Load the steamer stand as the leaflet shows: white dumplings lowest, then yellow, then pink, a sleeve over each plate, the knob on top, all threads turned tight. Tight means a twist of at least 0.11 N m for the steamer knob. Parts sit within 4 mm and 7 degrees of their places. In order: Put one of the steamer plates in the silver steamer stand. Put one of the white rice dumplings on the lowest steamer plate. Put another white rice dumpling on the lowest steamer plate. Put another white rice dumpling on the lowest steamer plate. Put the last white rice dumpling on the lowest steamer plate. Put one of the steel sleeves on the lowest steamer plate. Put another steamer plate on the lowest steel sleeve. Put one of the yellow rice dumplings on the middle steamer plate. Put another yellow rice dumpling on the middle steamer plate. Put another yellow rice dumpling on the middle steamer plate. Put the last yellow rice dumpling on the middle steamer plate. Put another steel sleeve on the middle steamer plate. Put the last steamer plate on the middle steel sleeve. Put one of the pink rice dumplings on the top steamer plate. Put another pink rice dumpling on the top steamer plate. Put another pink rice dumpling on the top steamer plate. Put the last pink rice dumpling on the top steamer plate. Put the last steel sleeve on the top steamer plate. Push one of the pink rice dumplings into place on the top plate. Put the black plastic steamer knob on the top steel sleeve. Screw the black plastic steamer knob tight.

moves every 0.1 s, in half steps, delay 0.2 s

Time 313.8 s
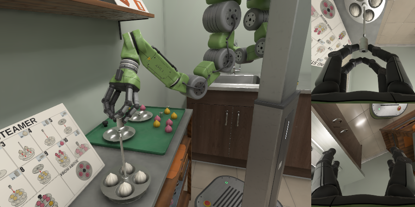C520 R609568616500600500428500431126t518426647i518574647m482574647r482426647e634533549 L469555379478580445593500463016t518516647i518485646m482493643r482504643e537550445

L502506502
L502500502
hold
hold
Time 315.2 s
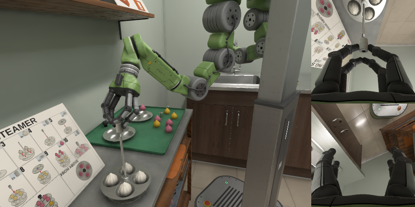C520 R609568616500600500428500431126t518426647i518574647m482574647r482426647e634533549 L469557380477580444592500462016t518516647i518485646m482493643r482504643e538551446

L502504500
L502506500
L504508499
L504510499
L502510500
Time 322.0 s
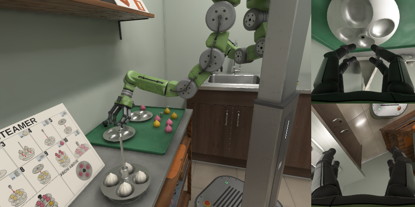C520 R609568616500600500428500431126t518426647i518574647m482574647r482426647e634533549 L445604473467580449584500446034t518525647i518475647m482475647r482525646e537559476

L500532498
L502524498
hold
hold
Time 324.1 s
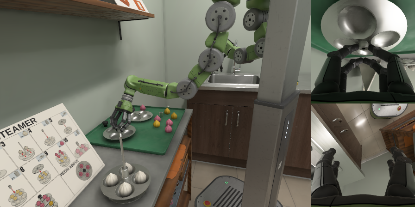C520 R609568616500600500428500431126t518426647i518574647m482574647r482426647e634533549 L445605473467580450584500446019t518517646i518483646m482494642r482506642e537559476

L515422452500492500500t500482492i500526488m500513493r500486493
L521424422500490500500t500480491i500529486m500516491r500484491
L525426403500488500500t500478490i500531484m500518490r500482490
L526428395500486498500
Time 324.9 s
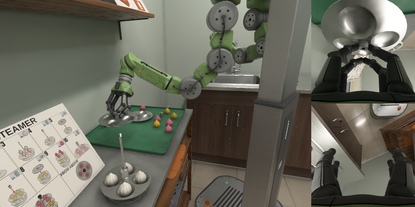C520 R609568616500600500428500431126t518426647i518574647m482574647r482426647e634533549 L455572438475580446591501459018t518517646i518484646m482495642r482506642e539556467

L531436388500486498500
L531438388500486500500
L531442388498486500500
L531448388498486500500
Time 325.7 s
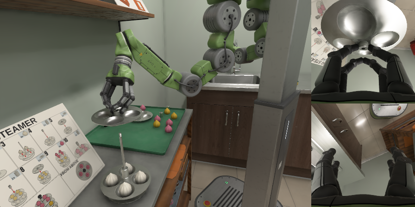C520 R609568616500600500428500431126t518426647i518574647m482574647r482426647e634533549 L467552391486580442597500478018t518517646i518484646m482495642r482506642e532548450

L515522454
L507524484498498500500
L504514497
L502502502
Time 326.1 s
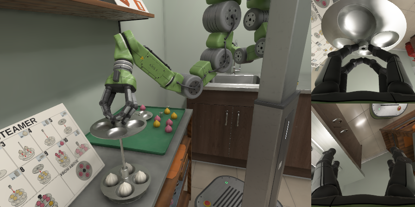C520 R609568616500600500428500431126t518426647i518574647m482574647r482426647e634533549 L470556379489580441598500482018t518517646i518484646m482495642r482506642e533549445

hold
hold
hold
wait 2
L504498501
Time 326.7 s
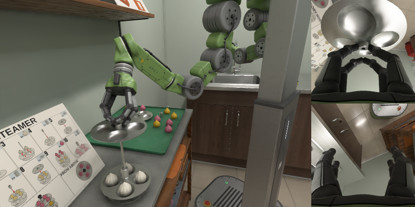C520 R609568616500600500428500431126t518426647i518574647m482574647r482426647e634533549 L470556379489580441598500482018t518517646i518484646m482495642r482506642e533550445

L504502499
L504506499
L504508499
L502508500
L502508500
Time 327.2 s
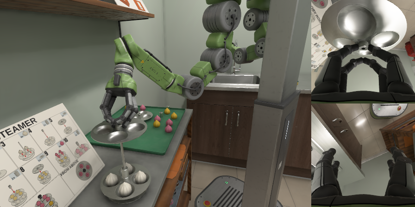C520 R609568616500600500428500431126t518426647i518574647m482574647r482426647e634533549 L470558379489580441598500482018t518517646i518484646m482495642r482506642e534551446

L504508501
L504508501
L502508500
L502504500
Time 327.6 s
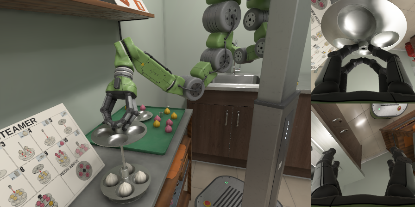C520 R609568616500600500428500431126t518426647i518574647m482574647r482426647e634533549 L470560379489580441598500482018t518517646i518484646m482495642r482506642e535552446

hold
hold
L504514501
L504534501
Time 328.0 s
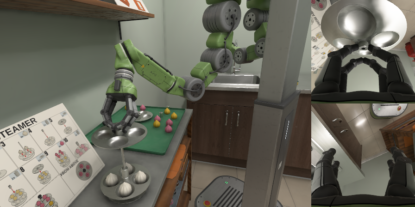C520 R609568616500600500428500431126t518426647i518574647m482574647r482426647e634533549 L470561379489580441598500482018t518517646i518484646m482495642r482506642e535552446

L504560499
L502580500500498500500
L502590500
L502588502500498500500
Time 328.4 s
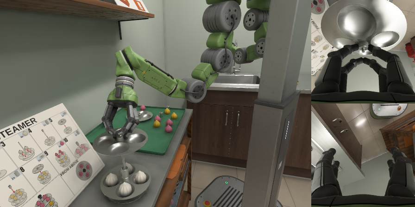C520 R609568616500600500428500431126t518426647i518574647m482574647r482426647e634533549 L470572379490580441598500483018t518517646i518484646m482495642r482506642e538556448

L504566501
L504538501
L504516501500500502500
hold
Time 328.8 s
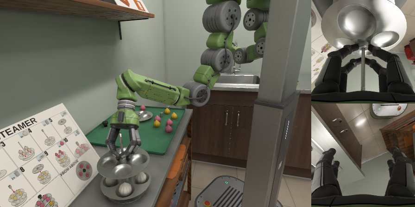C520 R609568616500600500428500431126t518426647i518574647m482574647r482426647e634533549 L470589379491580441599499484018t518517646i518484646m482495642r482506642e542560450

L502498500
L502498500
hold
hold
Lt500489496i500516494m500509496r500491496
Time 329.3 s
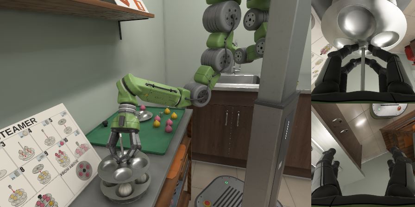C520 R609568616500600500428500431126t518426647i518574647m482574647r482426647e634533549 L470590379491580441599500484018t518517646i518483646m482495642r482506642e542560450

Lt500499500i500501500m500501500r500499500
Lt500501500i500499500m500499500r500501500
Lt500501500i500499500m500499500r500501500
Lt500502499i500499499m500498499r500502499
Lt500502500i500498500m500498500r500502500
Lt500507500i500493500m500488502r500511502
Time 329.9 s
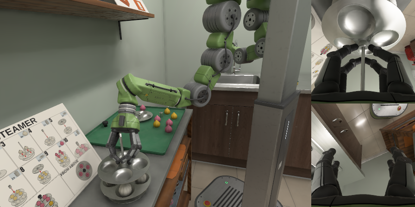C520 R609568616500600500428500431126t518426647i518574647m482574647r482426647e634533549 L470590379490580441599500484023t518520646i518481646m482493642r482508642e542560450

Li500494500m500486503r500513503
Lt500503500i500496500m500486503r500513503
Lm500491502r500509502
L504490507
L506474521m500497501r500503501
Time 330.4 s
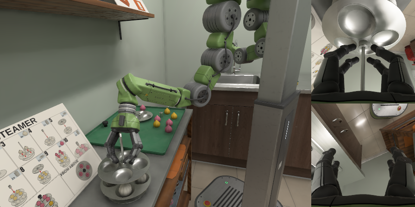C520 R609568616500600500428500431126t518426647i518574647m482574647r482426647e634533549 L470590380490580441599500484034t518525646i518475646m482479645r482521645e542560450

L509456537
L511442553
L513446563502502500500
L516466570506504499500
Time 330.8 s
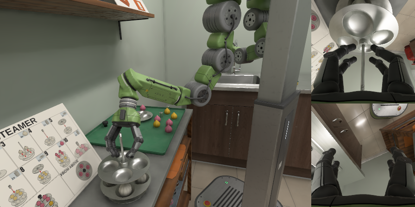C520 R609568616500600500428500431126t518426647i518574647m482574647r482426647e634533549 L471581387490580441599500484034t518525646i518475646m482475646r482525646e543560453

L520490582512510498500
L526506597517516494500
L528516609519518494500
L529522613521518494500
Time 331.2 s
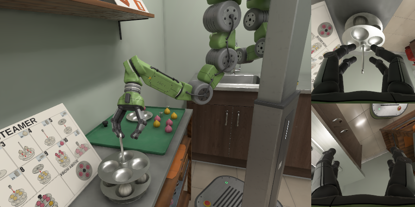C520 R609568616500600500428500431126t518426647i518574647m482574647r482426647e634533549 L474578403488583446598500478034t518525646i518475646m482475646r482525646e549560458

L529526613521520494500
L528528611521520492500
L528528611521520492500
L528526611523520491500
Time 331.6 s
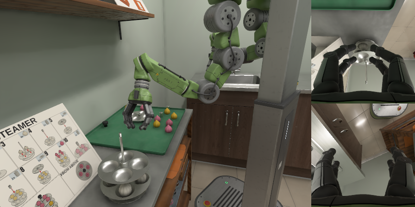C520 R609568616500600500428500431126t518426647i518574647m482574647r482426647e634533549 L480583428485590460593500464034t518525646i518475646m482475646r482525646e558561462

L528528611522520489500
L528528611520520488500
L529528613520520488500
L527528613520520488500e509498502
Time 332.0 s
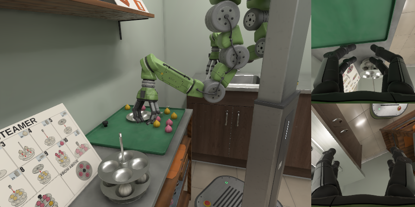C520 R609568616500600500428500431126t518426647i518574647m482574647r482426647e634533549 L486589453487596476587500451034t518525646i518475646m482475646r482525646e564561464

L529530613520520488500e503494504
L528530609518520486500e497500505
L527532603516520487500e489506506
L522534591516518489500e489508508
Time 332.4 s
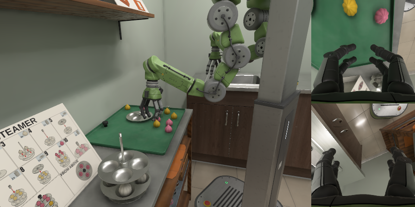C520 R609568616500600500428500431126t518426647i518574647m482574647r482426647e634533549 L492596481494599492578499437034t518525646i518475646m482475646r482525646e565560465

L517530566513512491500
L511526533507506496500
L504518511
L503508504
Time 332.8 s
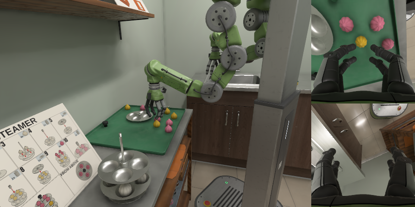C520 R609568616500600500428500431126t518426647i518574647m482574647r482426647e634533549 L496602495500600499572499430034t518525646i518475646m482475646r482525646e564562466

hold
hold
hold
hold
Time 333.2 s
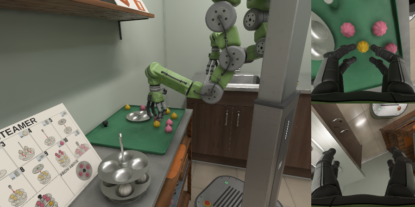C520 R609568616500600500428500431126t518426647i518574647m482574647r482426647e634533549 L496604496499600500571500430034t518525646i518475646m482475646r482525646e564563466

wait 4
L499500496
hold
hold
hold
L502522500
L502544500
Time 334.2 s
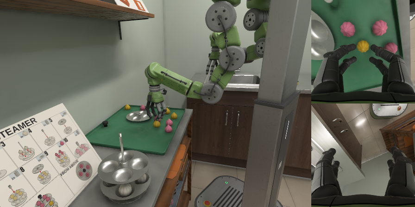C520 R609568616500600500428500431126t518426647i518574647m482574647r482426647e634533549 L496604496499600500571500430034t518525646i518475646m482475646r482525646e564563466

L500544498
L500534498
L502518498
hold
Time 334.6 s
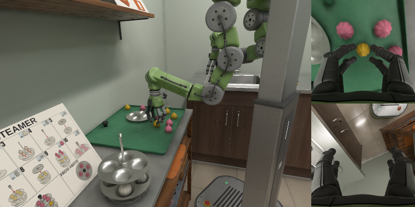C520 R609568616500600500428500431126t518426647i518574647m482574647r482426647e634533549 L496612496500600500571500430034t518525646i518475646m482475646r482525646e565565465

hold
hold
hold
Lt500495500i500505500m500505500r500495500
Lt500490500i500511500m500511500r500489500
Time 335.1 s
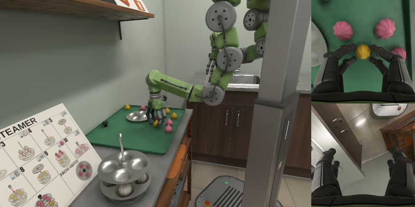C520 R609568616500600500428500431126t518426647i518574647m482574647r482426647e634533549 L496613496499600500571500430034t518525646i518475646m482475646r482525646e565565465

L502500500t500489500i500512500m500512500r500488500
Lt500495500i500505500m500505500r500495500
Lt500500499i500502498m500502498r500498498
Lm500503497
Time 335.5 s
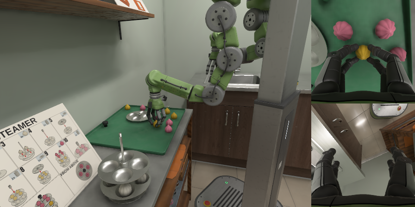C520 R609568616500600500428500431126t518426647i518574647m482574647r482426647e634533549 L496613496499600500571500430019t518517647i518482647m482482647r482517647e565565465

L500488498
L500464498t500499499m500502499
L502446498
L501438494500502498500i500501500m500501500
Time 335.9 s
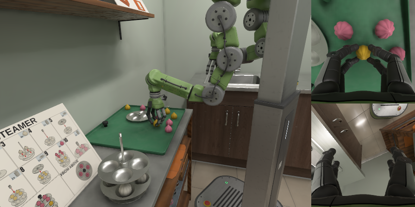C520 R609568616500600500428500431126t518426647i518574647m482574647r482426647e634533549 L496609496499600500571501430020t518518646i518482646m482483646r482518646e565565465

L497444474498504500500
L491458443496510503500t500498499i500502499m500503499r500497499
L485470415496514503500i500503499
L483478393495518505500
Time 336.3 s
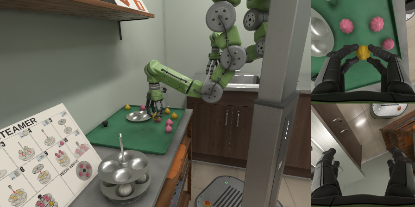C520 R609568616500600500428500431126t518426647i518574647m482574647r482426647e634533549 L495598489498600499568500427020t518518646i518482646m482482646r482518646e564561465

L483482383495520505500
L484484379496520503500
L484484379498520500500r500497499
L486482380498520498500
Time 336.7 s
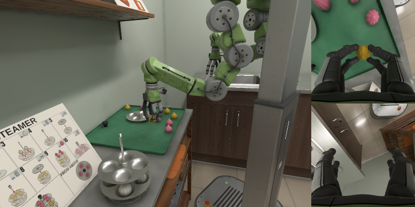C520 R609568616500600500428500431126t518426647i518574647m482574647r482426647e634533549 L491594465495600498557501418020t518518645i518483646m482482646r482518646e566558464

L488480380498520498500
L490480378498520500500
L490480378498520500500
L490478378498520500500
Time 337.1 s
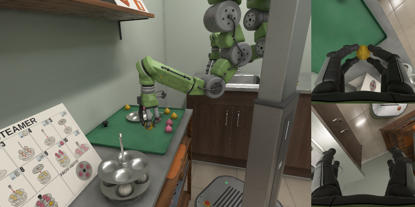C520 R609568616500600500428500431126t518426647i518574647m482574647r482426647e634533549 L487590436496600499542501409019t518518645i518483646m482483646r482517645e559554461

L490478378498520500500
L490480380498520498500
L490480378498520498500
L490482378498520500500
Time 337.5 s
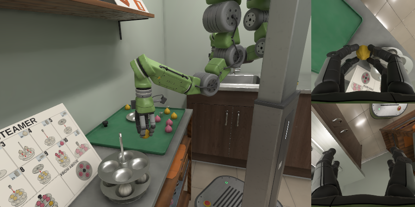C520 R609568616500600500428500431126t518426647i518574647m482574647r482426647e634533549 L485585409497600500528501404019t518518645i518483645m482483646r482517645e549548451

L489488384498520500500
Re500502500 L490498400498518500500e466466444
L492506428498512500500
L496514462
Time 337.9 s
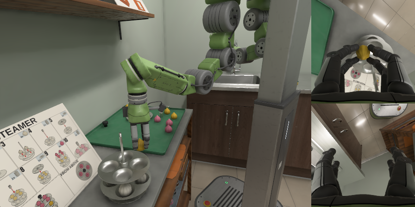C520 R609568616500600500428500431126t518426647i518574647m482574647r482426647e634533549 L483584388497600501515501401019t518518645i518483645m482483645r482517645e540541437

L499514486498502502500
hold
hold
L500500502498500500500
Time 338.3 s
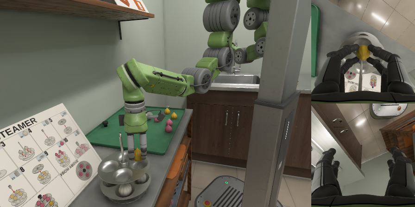C520 R609568616500600500428500431126t518426647i518574647m482574647r482426647e634533549 L482586383496600500513501401019t518518645i518483645m482483645r482517645e539541435

hold
hold
hold
Lt500497499i500503499m500504499r500496499
hold
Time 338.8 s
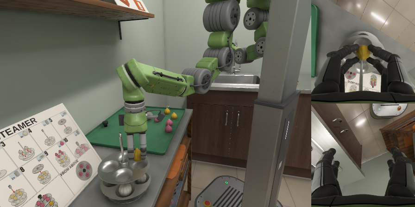C520 R609568616500600500428500431126t518426647i518574647m482574647r482426647e634533549 L482586383496600499513500401019t518518645i518483645m482483645r482517645e539541435

hold
Lt500498500
hold
L504496501
hold
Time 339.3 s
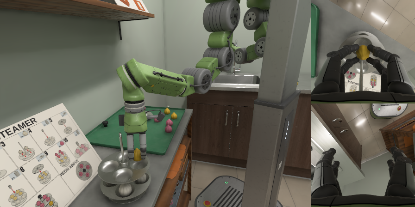C520 R609568616500600500428500431126t518426647i518574647m482574647r482426647e634533549 L482586383496600499513500401018t518517646i518483645m482483645r482517645e539541435

hold
hold
L502514502i500502500m500502500r500498500
L502528502t500499500m500501500r500499500
L502530502i500501500e500524502
